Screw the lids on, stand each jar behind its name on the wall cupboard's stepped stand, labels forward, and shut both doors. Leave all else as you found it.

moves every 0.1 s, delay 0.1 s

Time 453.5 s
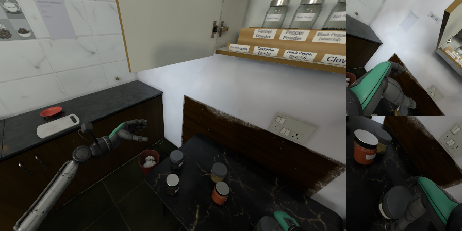C536 R616696301500600500527500596096t515481619i521613620m504613621r487614618l472611598e597597211 L474593354597515517517500402090t515506624i521400625m504400625r487400622l472401605e411603241 E500536

R500503500500500500500
hold
hold
Rt500502501i500496502m500497501r500497502l500492505
Rt500508504i500491505m500492504r500491504l501488507
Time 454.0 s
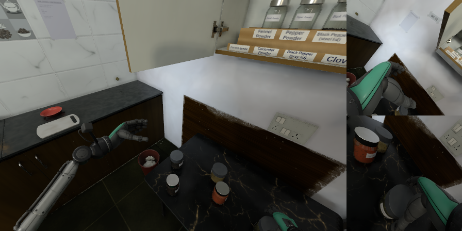C536 R616697301500600500527500596096t515481619i521613620m504613621r487614618l472611598e596598212 L474593354597515517517500402090t515506624i521400625m504400625r487400622l472401605e411603241 E500536

R500500500t500511505i500488505m500489504r500487503l501488507
Rt500510504i500488503m500489502r500488502l500495503
Rt500508502i500491501m500489501r500489500l500497502
Rt500496499i500490500m500488500r500488500l500495502
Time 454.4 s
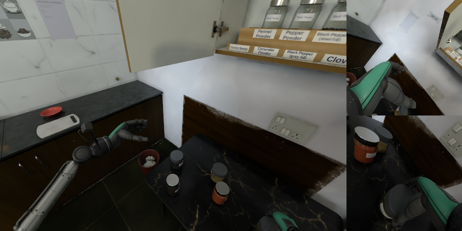C536 R616697301500600500527500596094t515491624i521598626m504600625r487599622l472598606e596598212 L474593354597515517517500402090t515506624i521400625m504400625r487400622l472401605e411603241 E500536

Rt500503501i500498501m500499500r500496500l500497501
Rt501523503i500491502m500498500
Rt502545502i499482502m500495500
Rt502547500i499477501m500490500
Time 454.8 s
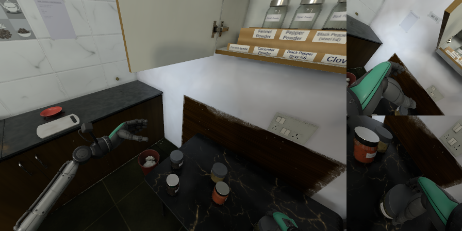C536 R616697301500600500527500596087t515494625i521596626m504596625r487593622l472595607e596598212 L474593354597515517517500402090t515506624i521400625m504400625r487400622l472401605e411603241 E500536

Rt502545499i499470499m500483499l500499501
Ri499468499m501482499r500496500l500496502
hold
Rt502545499i499470499
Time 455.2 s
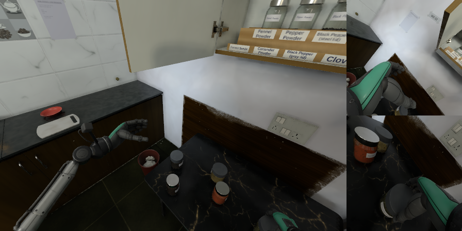C536 R616697301500600500527500596084t515497625i521596625m504595625r487591622l472592608e596598212 L474593354597515517517500402090t515506624i521400625m504400625r487400622l472401605e411603242 E500536

hold
R500499500 Lt500502500i500497500m500497500r500497499l500498499
R500494500 L500500500498500501500t500508498i500492498m500492499r500492499l500494497
R500487500 L501499500494499503500t500513495i500488495m500487496r500487496l500492495
R500475501r501493500 L501499500490498506500t500511495i500490495m500489496r500489496l500493496
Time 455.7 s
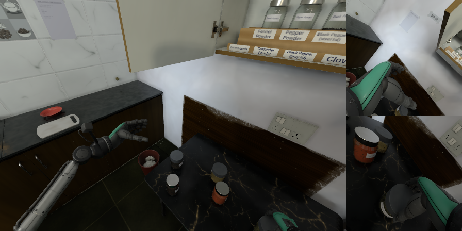C536 R616697301500600500527500596085t515497625i521596625m504596626r487590622l472591609e596598212 L474593354597515517517499402096t515509624i521396625m504397625r487396621l472398604e410603242 E500536

R499465501 L502500500486496509500
R498455502500499501500 L504501498482492512500l500496497
R497449504r501496500 L506504497481487515500t500501499m500499499l499496497
R494445509500497500500 L509508495484482516500
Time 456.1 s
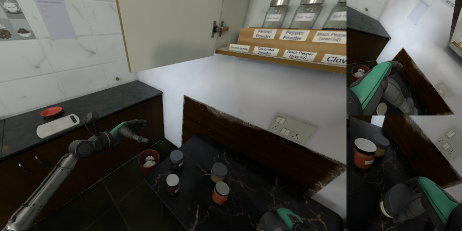C536 R616684301500600500527500596085t515496625i521596625m504595626r487589622l472591609e599594206 L475594354594530518524483404096t515520619i521386620m504386621r487385618l473392599e407600245 E500536

R490444513500496500500 L511513493489479515500
R485444518500494500500 L511520490495477512500
R481444522500494500500 L510526488502477510500
R476445526500494500500 L506533486509481506500
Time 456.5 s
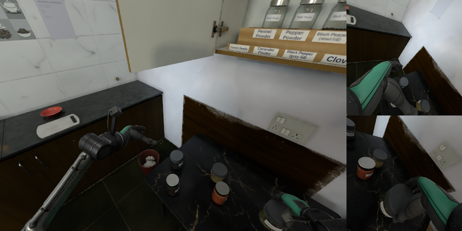C536 R612661306500600500522500598085t515496625i522596625m504595626r487589622l472591609e604587202 L478600352577552536554476419096t515520619i521386620m504385621r487385617l472389597e416605247 E500536

R473447527500495501500e516494521 L502538485514486502500
R469449528500496501500e515497526 L496543485517492498500
R466452528500497500500e513500531 L491543486518498496500
R462455528 L488538489516504494500
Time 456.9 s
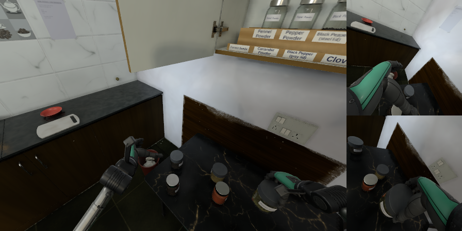C536 R601640317499600500515500599085t515496625i522596625m504595626r487589622l472591609e610585210 L479614347565546560571491430096t515520618i521386620m504385621r487385617l472388597e426610228 E500536

R459458528500500500500 L487531491513506494500
R455461527500502501500 L489521495510506495500
R453465526500503501500 L492513497506505496500
R450470525500504500500 L496506499
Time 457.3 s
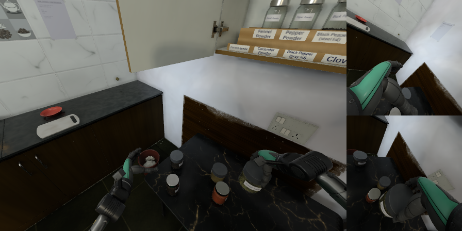C536 R585623329500600500514500599085t515496625i522596625m504595626r487589622l472591609e613587227 L475627344572529563566499425096t515520618i521386620m504385621r487385617l472388597e428608216 E500536

R446474524500504500500 L498502499
R443480523501505501500
R441485523501506501500
R440490522501507501500
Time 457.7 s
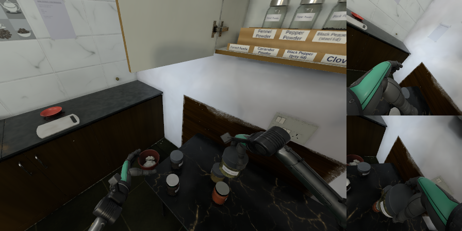C536 R563613339500600499521501598085t515496625i522596625m504595626r487589622l472591609e604593249 L474628343574526562564500423096t515520618i521386620m504385621r487385617l472388597e427608215 E500536

R439494520500507500500
R438500519500507500500t501544499i498469499
R438503517501508500500
R438506516501508501500 L500499500501500500500
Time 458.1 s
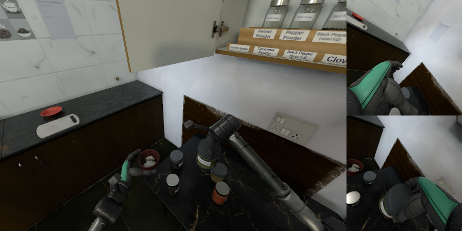C536 R538611347500600499531501595085t515496625i521596625m504595626r487589622l472591609e584598268 L474628343574526562564500423096t515520618i521386620m504385621r487385617l472388597e427608215 E500536

R438508514500508501500
R438511513500508500500 L500500499
R439512511501508500500
R445512509501507500500e457485516
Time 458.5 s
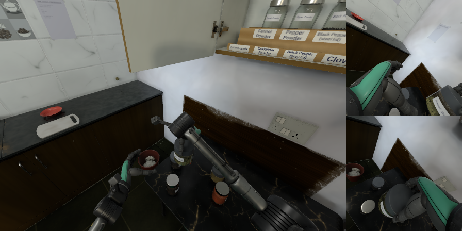C536 R512614354500600499542501591085t515496625i521596625m504595626r487589622l472591609e562597279 L474628343574526562564500423096t515520618i521386620m504385621r487385617l472388597e428608215 E500536

R453510507500506501500e470479520
R467507505500505501500e482480518
R480505503e489485513
R491502502500501501500e496492507
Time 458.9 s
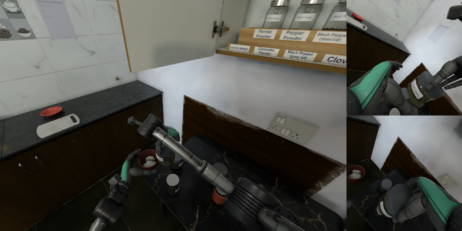C536 R492619357500600500550500587085t515496625i521596625m504595626r487589622l472591609e548590286 L474628343574526562564500423096t515520618i521386620m504385621r487385617l472388597e428608215 E500536

hold
hold
hold
hold
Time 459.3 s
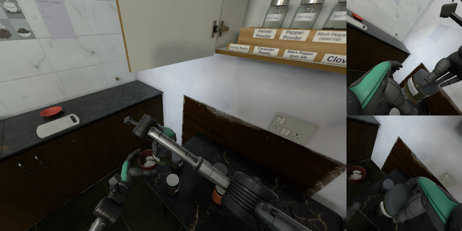C536 R489620358499600500551501586085t515496625i521596625m504595626r487589622l472591609e546588288 L474628343574526562564500423096t515520618i521386620m504385621r487385617l472388597e428608215 E500536

hold
L504499503
L508499507
L514498513
L519498517
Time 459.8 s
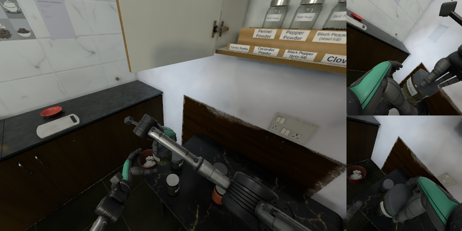C536 R490620358499600500551501586085t515496625i521596625m504595626r487589622l472591609e547588288 L475628345574526562564500423096t515520618i521386620m504385621r487385617l472388597e429609216 E500536

L522499519
L522500518499500500500e512505521
L519499517
L517499514
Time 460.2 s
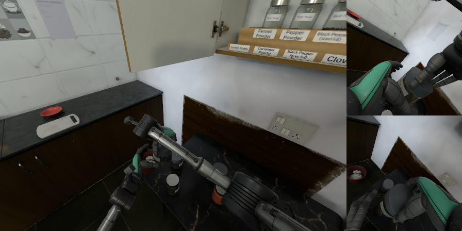C536 R490620357499600500551501586085t515496625i521596625m504595626r487589622l472591609e546588288 L484627352574526562564500423096t515520618i521386620m504385621r487385617l472388597e434611224 E500536

L513500510
L509500506
L504499503
hold
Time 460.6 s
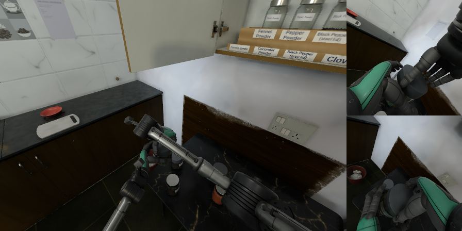C536 R490620357499600500551501586085t515496625i521596625m504595626r487589622l472591609e547588288 L489627357574526562564500423096t515520618i521386620m504385621r487385617l472388597e439612230 E500536

Rt501543500i499468499r500496500
hold
Lt500497502i500504502m500503502r500504502l500503502
Lt500492505i500509505m500508505r500510504l500508505
Lt500488505i500512505m500512504r500513504l500510507
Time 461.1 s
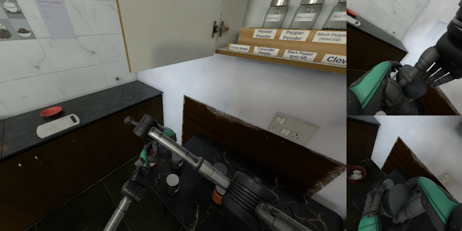C536 R490620357499600500551501586085t515495625i521596625m504595626r487589622l472591609e547588288 L490627357574526562564500423096t515519620i521388621m504387622r487388619l472390598e439612230 E500536

Lt500487503i500513503m500513502r500511502l501510506
Lt500488502i500512501m500511500r500510500
Rt501543500r501498500 Lt500494500i500497499m500512500r500512500l500505502
Lt501499500i500500501m500500501r500502500l500502501
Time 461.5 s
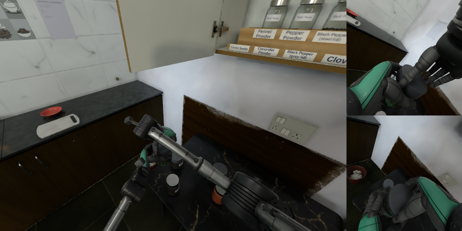C536 R490620357499600499551501586085t515495625i522596625m504595626r487588622l472591609e547588288 L490627357574526562564500423089t515507624i521402625m504402625r487403621l472402605e439612230 E500536

L500499500t500480502i500511503m500503501
Lt501460501i499523504m500508501
Lt501457499i499522503m500511500r501506501
Ri498469499m501484499r501496500 Lt502455499i499524501m500518498r501507501
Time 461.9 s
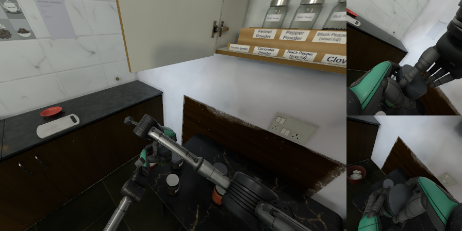C536 R490620358499600500551501586085t515495625i522596625m504595626r487589622l472591609e546588288 L490627357574526562564500423088t515505624i521402627m504402626r487403621l472403606e439613230 E500536

Lt502451499i500528499l500505502
Lt502450499m501515499
R500498499500501500500 Li499524499m501515499l500504502
hold
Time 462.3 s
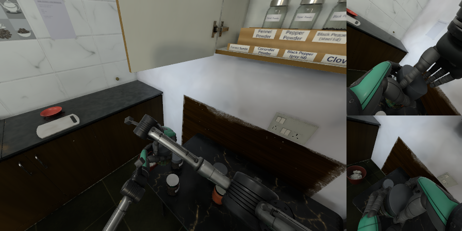C536 R490620358499600500550501586085t513495625i522596625m504595626r488589622l472591609e547588288 L490627357574526561564500423086t515505625i522405626m504404625r488405622l472408608e439612230 E500536

Rt504543500r500495500
hold
B500500496
B500500490
R500499499t505543500i497468499 B500501482
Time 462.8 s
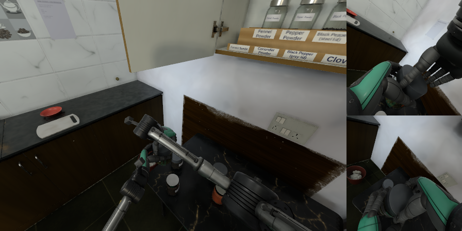C536 R490620357499600500551500586085t513495625i522596625m505595626r487589622l472591609e547588288 L490627357575526561563500423086t515505625i521405626m504404625r488405622l472409608e438612230 E500536

B500501475
B500502467
B500502460
B501502454
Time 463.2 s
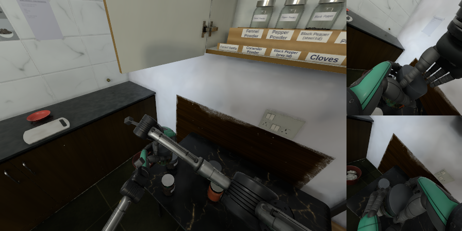C536 R490620357500600500550500586085t514495625i521596625m504595626r487589622l472591609e547588288 L490627357575526561563500423086t515505625i521405626m504404625r488405622l472409608e438612230 E500536

Rt506542500r501496500 B501502447
B500503441
R500499500500501500500 B500503435
B501503431
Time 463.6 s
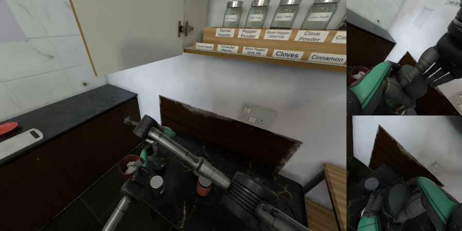C536 R490620357499600500550500586085t515496625i521596625m504595626r487589622l472591609e547588287 L490627357575526561563500422086t515505625i521405626m504403625r488405622l472409608e438612230 E500536

B501503426
B500503423
B500504419
B501504416
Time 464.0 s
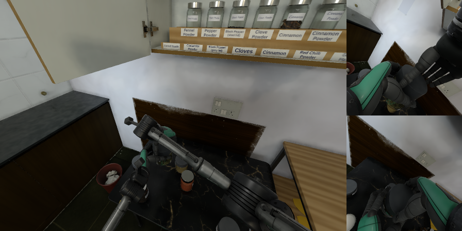C536 R490620357500600500550500586085t515496625i521596625m504595626r487589622l472591609e547588287 L490627357575526561563500422086t515505625i521405626m504403625r488405622l472409608e438612230 E500536

Lt500451498m501516499 B501504414
B501504413
B501504412
B501504411
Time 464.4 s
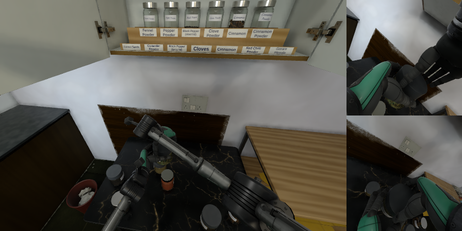C536 R490620358500600500550500586085t515496625i521596625m504595626r487589622l472591609e547588288 L490627357575526561563500422086t515505625i521405626m504403625r487405622l472409608e438612230 E500536

B501503412
B500504414
B500504416
B500504418
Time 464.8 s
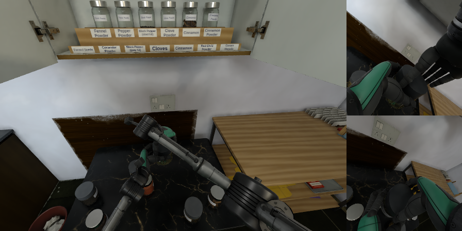C536 R490620357500600500550500586085t515496625i521596625m504595626r487589622l472591609e547588287 L490627357575526561563500422086t515505625i521405626m504403625r487404622l472409608e438612230 E500536

B501503421
B501503425
B501503430
B501503435
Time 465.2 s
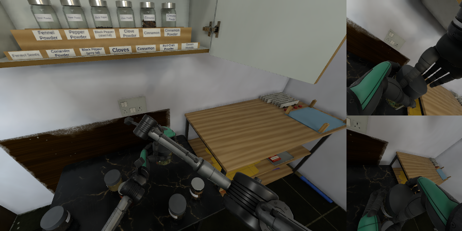C536 R490620358500600500550500586085t515496625i521596625m504595626r487589622l472591609e547588288 L490627357575526561563500422086t515505625i521405626m504403625r487404622l472409608e438612230 E500535

B500503440
B500503445
B500502452
B501502459
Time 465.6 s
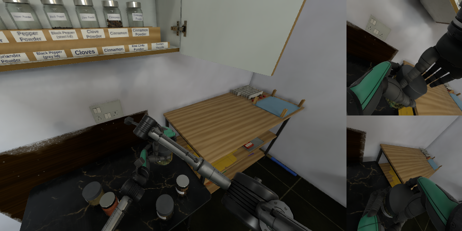C536 R490620357500600500550500586085t515496625i521596625m504595626r487589622l472591609e547588287 L490627357575526561563500422086t515505625i521405626m504403625r487404622l472409608e438612230 E500536

B500501466
B500501473
B500501480
B500501488
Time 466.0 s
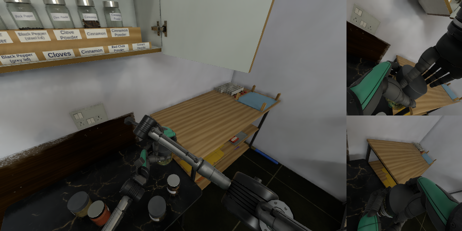C536 R490620357500600500550500586085t515496625i521596625m504595626r487589622l472591609e547588287 L490628357575526561563500422086t515505625i521405626m504403625r487404622l472409608e438612230 E500536

hold
Lt501452499i498526500m502516500r500505500
hold
hold
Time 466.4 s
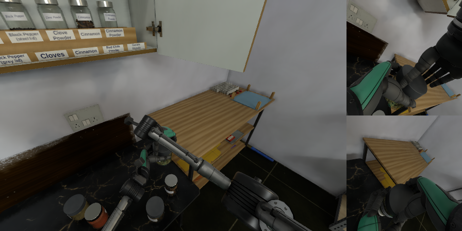C536 R490620358500600500550500586085t515496625i521596625m504595626r487589622l472591609e547588288 L490627357575526561563500422086t515505625i521405626m504403625r487404622l472409608e438612230 E500536

R500499500500500500500t504529502i498477500m500489499r500497500 L500500500500500500500
Rt501508502i499493501m500497500r500499500
Rt499500500i500501500m500501500r500501500l500501500e503497503 Lm501517499r500506500
R500498499t499500500i500502500m500502500r500502500l500502499
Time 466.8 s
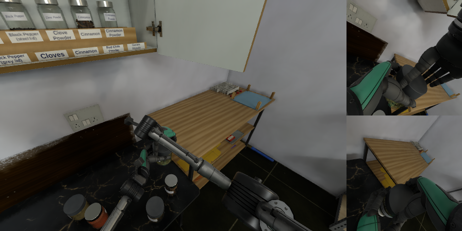C536 R490620358500600500550500587088t515493625i521597625m504596626r487589622l472591609e547588287 L489628357575526560563499422086t515505625i521404626m504403625r487404622l472409608e437612231 E500536

Rt499500500m500502500r500502500
Rt500499499i500501500m500502500r500503500l500504499
Rt500494498i500506500m500508500r500508500l500507497 Lt500453499r501507501
Rt500488495i500510498m500510499r501512500l499511495
